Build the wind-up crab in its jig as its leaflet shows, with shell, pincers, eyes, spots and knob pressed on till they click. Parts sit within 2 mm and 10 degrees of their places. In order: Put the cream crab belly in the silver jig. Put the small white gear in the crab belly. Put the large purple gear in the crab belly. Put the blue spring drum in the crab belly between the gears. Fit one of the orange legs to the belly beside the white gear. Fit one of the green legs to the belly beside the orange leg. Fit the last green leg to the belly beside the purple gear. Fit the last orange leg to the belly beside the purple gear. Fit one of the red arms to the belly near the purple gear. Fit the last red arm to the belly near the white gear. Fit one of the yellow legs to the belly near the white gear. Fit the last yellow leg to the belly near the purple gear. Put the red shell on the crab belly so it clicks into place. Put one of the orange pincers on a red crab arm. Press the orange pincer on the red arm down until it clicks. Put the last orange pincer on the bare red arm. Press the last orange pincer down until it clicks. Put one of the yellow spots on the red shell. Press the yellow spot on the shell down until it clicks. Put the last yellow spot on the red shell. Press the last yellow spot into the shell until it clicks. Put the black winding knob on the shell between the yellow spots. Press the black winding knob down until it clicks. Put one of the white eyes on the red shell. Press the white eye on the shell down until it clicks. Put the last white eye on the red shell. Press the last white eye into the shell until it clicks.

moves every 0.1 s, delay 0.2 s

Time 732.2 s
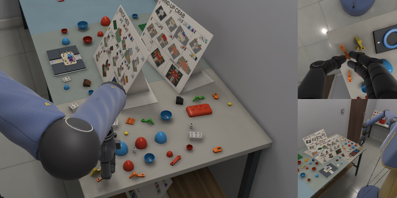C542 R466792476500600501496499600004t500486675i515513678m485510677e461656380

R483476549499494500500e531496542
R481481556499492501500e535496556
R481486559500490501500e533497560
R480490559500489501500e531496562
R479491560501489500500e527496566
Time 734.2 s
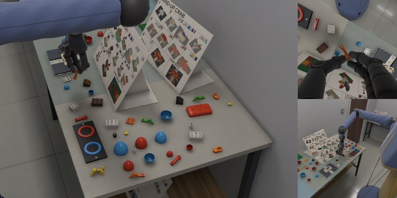C542 R424776604495600501427496568004t500486675i515513678m485510677e485653515

R478502559501489500500e472504553
R479501559501489500500e469500551
R478504559501489500500
R478506559501489500500
R479508557500491500500e458506549
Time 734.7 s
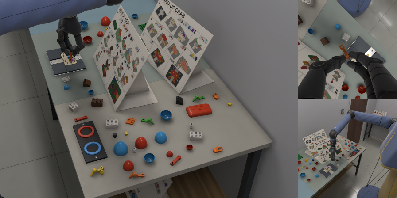C542 R413777638494600499414495551004t500486675i515513678m485510677e469653547

R479511555500492500500e455507548
R482512550501494499500
R485515542502496499500
R489514533502497500500
R491516523
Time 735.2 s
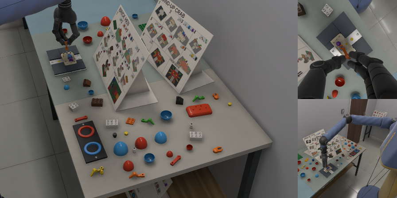C542 R402783668493600497407495537004t500486675i515513678m485510677e445657574

R495513515
R497510508
R498506503501500499500
R499503500
hold
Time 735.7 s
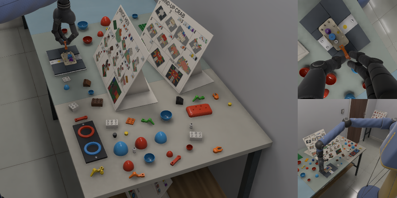C542 R399791678493600498406494535004t500486675i515513678m485510677e433663583

hold
R499498500
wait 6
R499499499
hold
hold
hold
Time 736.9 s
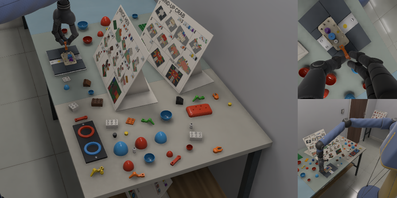C542 R399792678493600498406494535004t500486675i515513678m485510677e433664583

R499501499t500502500i500495498
R500503499500501501500
R500505499501501501500
R500507499501500501500t500503499m500499500
R499507499501500501500
R499506499
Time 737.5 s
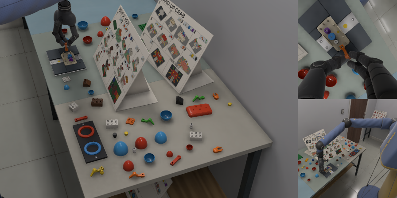C542 R400794678492600499407493535004t500485676i515513678m485510677e434666582

R498504499
R498502500
R499500500
hold
hold
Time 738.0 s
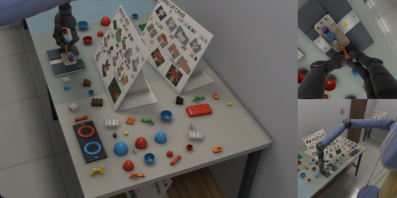C542 R400797678491600500407492535003t500485676i515513678m485510677e434668581

hold
Rt500502499i500497499
Rt500501500i500499500
Rt500498500i500502500m500502500
Rt500497500i500503500m500503500
Rt500497500i500503500m500504500
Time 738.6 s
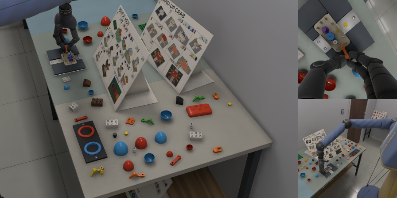C542 R400797678491600500407492535004t500485676i515513678m485510677e435668581

Rm500504500
Ri500502500m500504501
Rt500499500m500504501
hold
R498497500
R498494500
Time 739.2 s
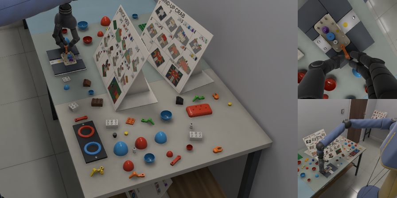C542 R400797678491600500407492535012t500482676i515517678m485516677e435668581

R499491499
R499490499
R499490500
R499491500e497495504
R499494499
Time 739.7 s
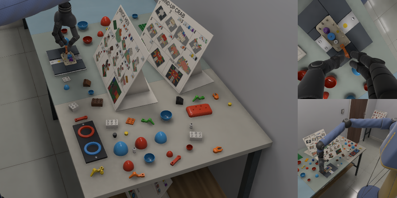C542 R400794678492600500407492535014t500481676i515517678m485517678e435666581

hold
R499498500
hold
hold
R499497499t500498500i500502500m500503500
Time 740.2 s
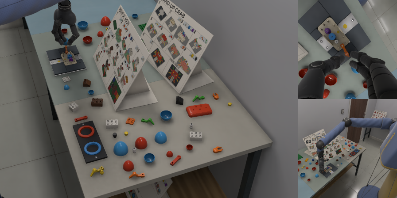C542 R400791678492600500407492535014t500481676i515518678m485517678e436664581

R499495499
R500491498
R501486495
R505482487
R510479479500501500500
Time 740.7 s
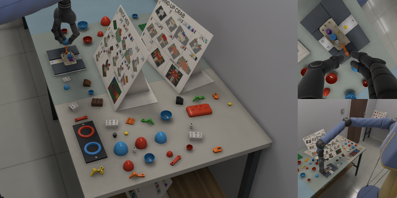C542 R400789677492600500407492535018t500479676i515519678m485520678e437662581

R517479468500503500500
R522482459499506500500e537489467
R527488451499510500500e540493458
R530492446499515500500e542498452
R532495444499521500500e541503449
